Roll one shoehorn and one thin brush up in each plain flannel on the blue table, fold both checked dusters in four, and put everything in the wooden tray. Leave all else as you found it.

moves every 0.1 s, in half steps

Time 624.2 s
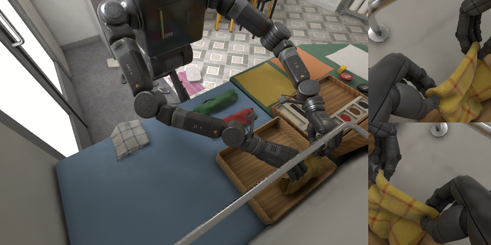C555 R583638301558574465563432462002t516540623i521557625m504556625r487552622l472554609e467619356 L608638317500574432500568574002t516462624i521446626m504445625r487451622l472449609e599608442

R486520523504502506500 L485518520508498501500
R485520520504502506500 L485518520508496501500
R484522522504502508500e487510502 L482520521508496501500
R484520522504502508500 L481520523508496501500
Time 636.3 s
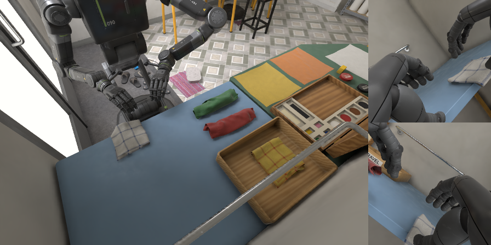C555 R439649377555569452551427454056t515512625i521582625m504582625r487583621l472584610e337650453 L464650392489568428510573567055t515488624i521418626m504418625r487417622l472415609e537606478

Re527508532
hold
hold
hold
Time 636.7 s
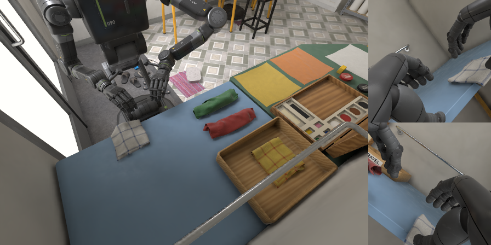C555 R439649377555568452551427455056t515512625i521582625m504582625r487583621l472584610e340651457 L464649392489568428510573567055t515488624i521418626m504418625r487417622l472415609e537606478

R479500493498500499500 L489502496
R458500488499500497500 L478504497497502501500
R441502482499500497500 L466506495
R435504480499500497500 L461508491496504501500
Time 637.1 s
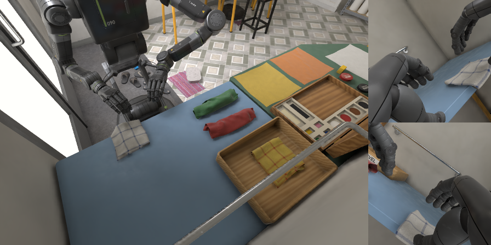C555 R432650375555567451550426455056t515512625i521582625m504582625r487583621l472584610e332647456 L460650391488567427510574567055t515488624i521418626m504418625r487417622l472415609e535609476

R436508478497500497500 L460510488e476520471
R442510478 L464512488496504501500e476518471
R450510479498500499500 L466512488
R458512481498500499500 L470514488497502501500
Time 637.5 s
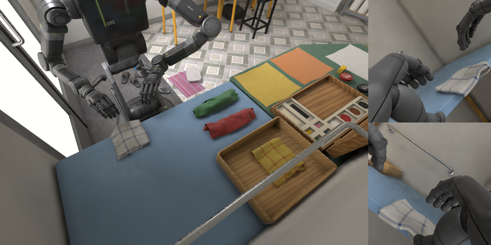C555 R420651370557566450549425457056t515512625i521582625m504582625r487583621l472584610e320640453 L452653389486565426512576564055t515488624i521418626m504418625r487417622l472415609e530613470

R465514484 L473514486
R470516488 L475516487498502499500
R476516490498500499500 L475514487
R484516492 L477514486e479512480
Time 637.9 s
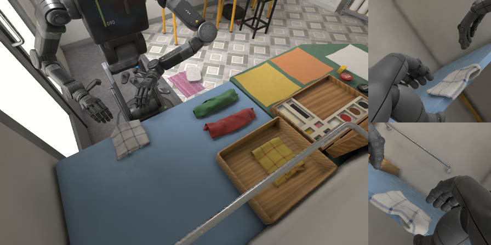C555 R413655367557565450549424457056t515512625i521582625m504582625r487583621l472584610e315635451 L446656386485564425513576563055t515488624i521418626m504418625r487417622l472415609e525618467

R490516492 L481516483e479508480
R498518495 L484516480e481508483
R508520490 L491516478e484508486
R515520486 L496516475e486506487
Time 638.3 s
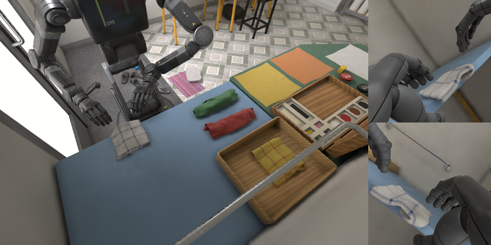C555 R412659365557564449548423458056t515512625i521582625m504582625r487583621l472584610e315636450 L442660382485564425513576563055t515488624i521418626m504418625r487417622l472415609e521620463

R518516485 L501512479
R517512487 L501508484
R513508494 L503504492
hold
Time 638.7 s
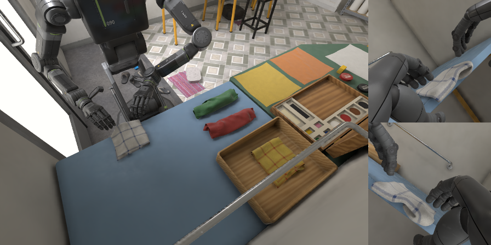C555 R415661363557564449549423458056t515512625i521582625m504582625r487583621l472584610e318638447 L442662378485564425513576563055t515488624i521418626m504418625r487417622l472415609e519620461

L502500501
hold
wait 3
R504498499 L504498499
R504500499 L506498500
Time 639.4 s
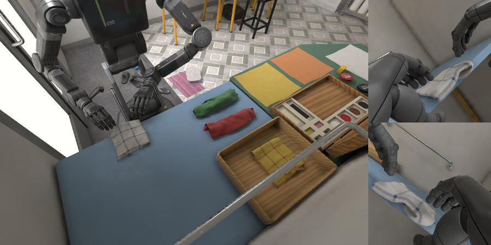C555 R415662363557564449549423458056t515512625i521582625m504582625r487583621l472584610e318638447 L443662378485564425513576563055t515488624i521418626m504418625r487417622l472415609e519620461

R504500499
hold
hold
R504496499i500501500m500501500 L500502487500506500500
R505496498501502498500t500494500i500506500m500506500r500506500l500506499 L499504472500512500500
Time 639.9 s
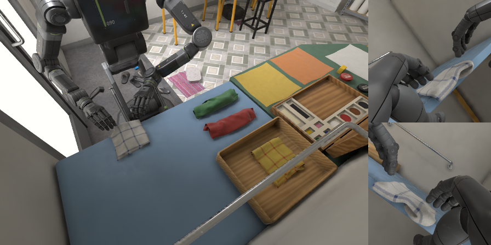C555 R415662363557564449549424458056t515512625i521582625m504582625r487583621l472584610e318639447 L443662378485564425513576563055t515488624i521418626m504418625r487417622l472415609e519620461

R508494496t500490500i500510500m500510500r500510500l500509498 L497502461499512502500
R508494496500502500500 L492500455
R510494497 L490500456500504500500e481492470
R508496496l500501499 L490498461e481492470
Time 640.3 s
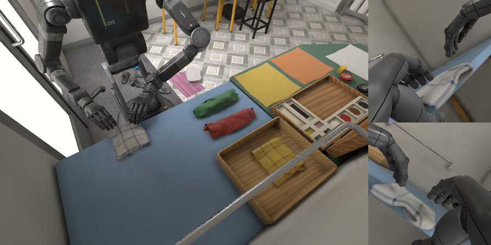C555 R417661362557564449547423457074t515502625i521591625m504592625r487593621l472593608e320640448 L441663369480564426517577562055t515488624i521418626m504418625r487417622l472415609e517618457

R507496498500502500500 L491498470
R504496499 L493498478
Rl501499501 L499498489
hold
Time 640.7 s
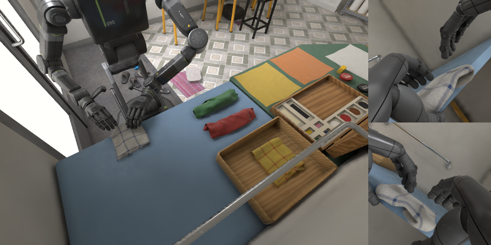C555 R418660361557564448547423456076t515501625i521592625m504592625r487593621l472594607e321641448 L440663364479564426518577562055t515488624i521418626m504418625r487417622l472415609e514618453

R503498499
Rl500501500
hold
L502496501t500498500i500501500m500501500r500505500l500505500
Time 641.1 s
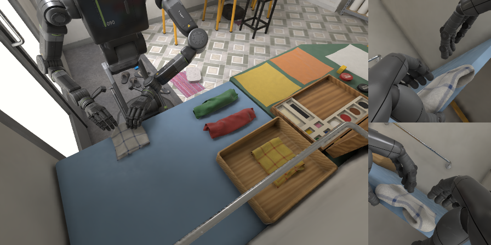C555 R418660361557564448547423456076t515501625i521592625m504592625r487593621l473593608e321641448 L440663364479564426518577562055t515488624i521418626m504418625r487417622l472415609e514618453

L501492503t501493500i500503500r500506500l500506500
L503488503t500497500i500502500m500502500r500502500l500501500
L502486505t500497500m500501500r500503500l500503500
L503488503t500493499i500504499m500503499r500503500l500503500
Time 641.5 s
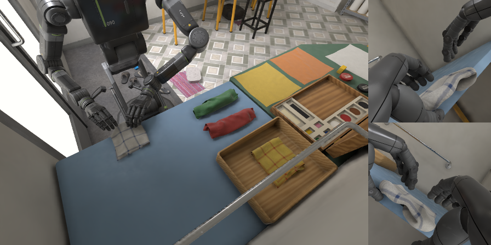C555 R418660361557564448547423456076t515501625i521592625m504592625r487593621l473593608e321641448 L440661364479564426517577562049t515484624i521420626m504419625r487422622l472419609e515617454

Lt500500501i500501500m500501500r500502500l500502500
L502498501t500495500i500504500m500502500r500503500l500503500
Lt500503500i500500501m500502500r500498500l500498500
Lt500502500m500502500
Lt500503500i500499500
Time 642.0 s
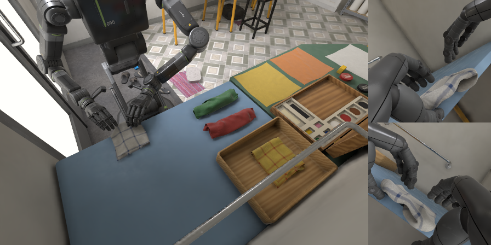C555 R418660361557564448547423456076t515501625i521592625m504592625r487593621l473593608e321641448 L440660364479564426518577562045t515482624i521423626m504422625r487423622l472421609e515617454

Lt500496500i500505499m500503500r500505500l500504500
L502498505i500507499m500505500r500505500l500504500
Lt500495500r500505500l500504500
L504498508t500496500i500504500m500505500r500504500l500504500
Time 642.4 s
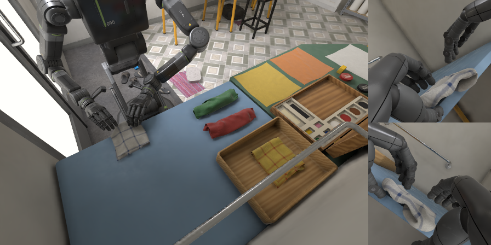C555 R418660361557564448547423456076t515501625i521592625m504592625r487593621l473593608e321641448 L440660365479564426518577562037t515479624i521429625m504427625r487427622l472424609e516617454

L504498506t500496500i500503500m500504500l500504500
Lt500498500i500501500m500501500r500505500l500506500
L502498501t500501500i500499500m500501500r500502500l500502500
Lt500498500i500501500r500503500l500503500
Lt500493499i500503500m500502500r500503500l500503500
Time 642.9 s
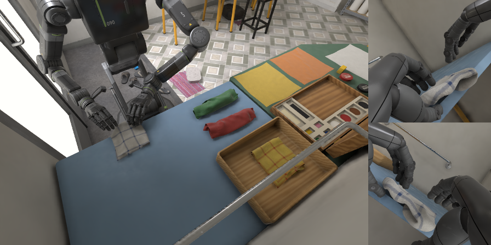C555 R418660361557564448547423456076t515501625i521592625m504592625r487593621l473593608e321641448 L440660365479564426518577562032t515477624i521430625m504430625r487432622l472430609e516617454

Lt500499500i500500501m500501500r500501500l500502500
L501498503t500496500i500504500m500505500r500505500l501505500
L503498503t500497500i500505500
L504498506t500496500i500506500m500505500
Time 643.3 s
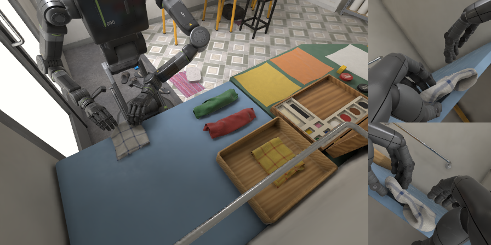C555 R418660361557564448547423456076t515501625i521592625m504592625r487593621l473593608e321641448 L440660365479564426518577562026t515473624i521433626m504433625r487436622l472434610e516617455

L504498506t500496500i500504500m500505500
Li500501500m500501500r500503500l500503500
Lt500492498i500504498m500502499r500504500l500504500
Lt501486496i499507498m500503499r500505500l500505500
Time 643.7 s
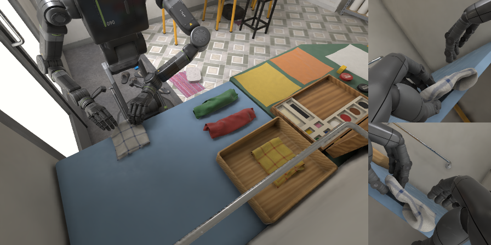C555 R418660361557564448547423456076t515501625i521592625m504592625r487593621l473593608e321641448 L441660366479564426518577562017t515469624i521438625m504437625r487439622l473437610e517617455

Lr500503500
Lt500495499i500503500m500502500
Lm500501500r500501500
L501500503t500499500i500502500m500502500r500501500l500501500
Lt500497499i500503499r500502500l500502500
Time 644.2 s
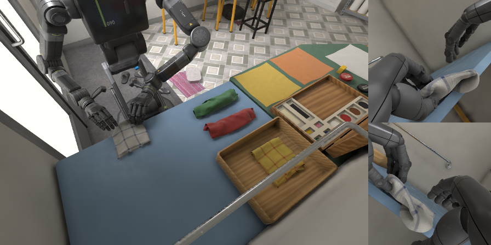C555 R418660361557564448547423456076t515501625i521592625m504592625r487593621l473593608e321641448 L441660366479564426518577562004t516460622i521443624m504440625r487443622l473442610e517617455

L503500503t500496499i500504499m500503499
Lt500495499r500502500
hold
Li500504499l500501500
L504498501t500494498i499505499m500503500r500501500
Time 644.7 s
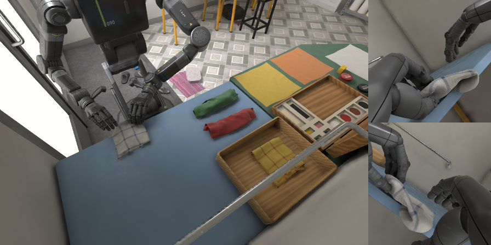C555 R418660361557564448547423456076t515501625i521592625m504592625r487593621l473593608e321641448 L441660367479564426518577562003t516459623i521443625m504441624r487445622l473444610e517617455

hold
Li499506498m500503499r500502500l500501500
Lt500492498i500507498m500503499l500502500
Lt500492497m500503499
Lt500491497
Lt500490497m500504499r500501499
Li500508497
hold
R505498504 Lt500489496m501505498r500501500l500501500
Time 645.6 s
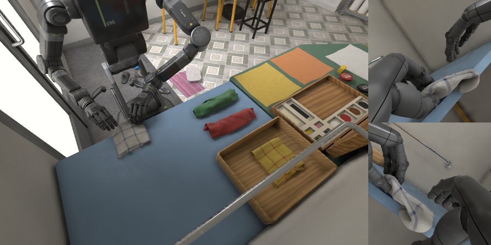C555 R418660361557564448547423456076t515501625i521592625m504592625r487593621l473593608e321641448 L441660367479564426518577562002t516460623i522443625m503442626r487448621l473446609e517617456

R511494506 Lr500502500
R517492506 Li499509497
R523490506
R525490507
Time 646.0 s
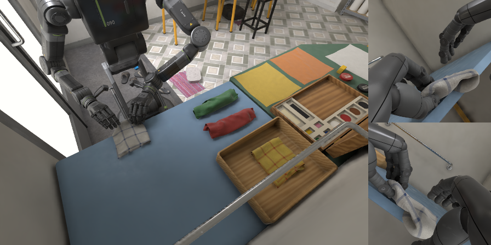C555 R421659362557564448547423457076t515501625i521592625m504592625r487593621l473593608e324643448 L441660367479564426518577562002t517460623i521443626m504443625r487449622l472447609e517617456

R525490507
R526490505
R527490503
R527490501
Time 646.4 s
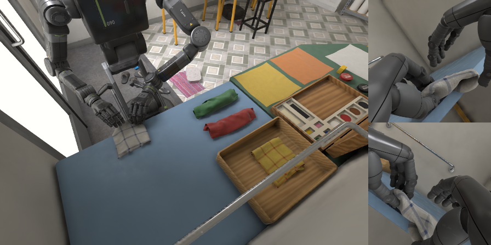C555 R426657363557564448547423456076t515501625i521592625m504592625r487593621l473593608e328646449 L441660367479564426518577562002t517460623i521443626m504443625r487449622l472447609e517617456

R526490498
R525492494
R525494489
R522494486
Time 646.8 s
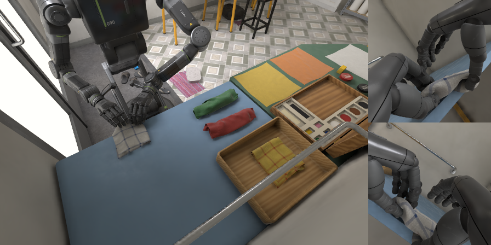C555 R431656362557564448547423456076t515501625i521592625m504592625r487593621l473593608e333648447 L441660367479564426517577562002t517460623i521443626m504443625r487449622l472447609e517617456

R518492485
R513486486
R508478488
R505474491
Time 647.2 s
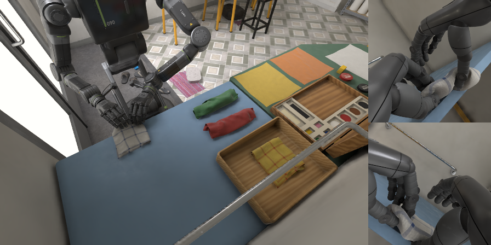C555 R434653359557564448547423456076t515501625i521592625m504592625r487593621l473593608e335649444 L441660367479564426517577562002t517460623i521443626m504443625r487449622l472447609e517617456

R503476492
R500482494
R498486495
R499490497
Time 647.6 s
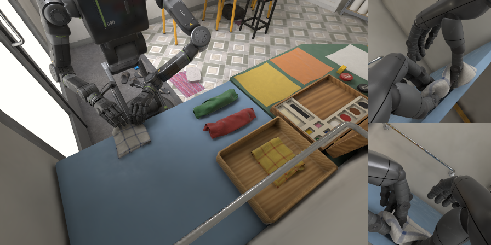C555 R434650357557564448547423456076t515501625i521592625m504592625r487593621l473593608e335649441 L441660367479564426517577562002t517460623i521443626m504443625r487449622l472447609e517617456

hold
hold
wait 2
R497498497
R493498496
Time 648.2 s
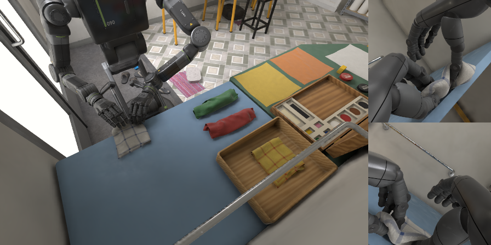C555 R433649357557564448547423456076t515501625i521592625m504592625r487593621l473593608e335649441 L441660367479564426517577562002t517460623i521443626m504443625r487449622l472447609e517617456

R488498492
R487500489
R485498488
R485498488
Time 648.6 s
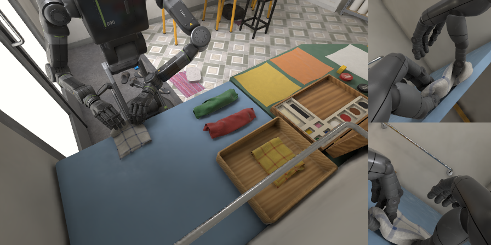C555 R430649355557564448547423456076t515501625i521592625m504592625r487593621l473593608e332648439 L441660367479564426517577562002t517460623i521443626m504443625r487449621l472447609e517617456

R484500490
R486500491
R486500491
R488502492
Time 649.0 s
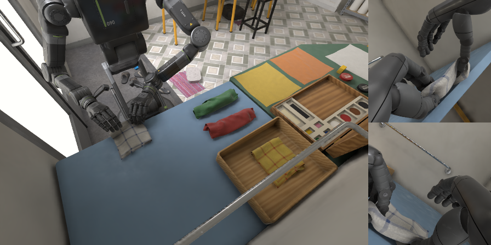C555 R427650352557564448547423456076t516501625i521592625m504592625r487593621l473593608e329646437 L441660367479564426517577562002t517460623i521443626m504444625r487449621l472447609e517617456

R489502494
R493500496
hold
hold
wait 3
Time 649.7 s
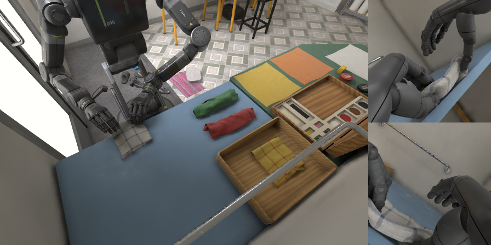C555 R426650352557564448547423456076t515501625i521592625m504592625r487593621l473593608e327645436 L441660367479564426517577562002t517460623i521443626m504444625r487449621l472447609e517617456

R501502504t500503500i500495500m500496500r500496500l500496501
R500506506t500509500i500494500m500490500r500490500l500495501
R500508506t500511500i500494500m500495500r500490500l499494501
R500508506t499504500i500494500m500495500r500495500l499498500
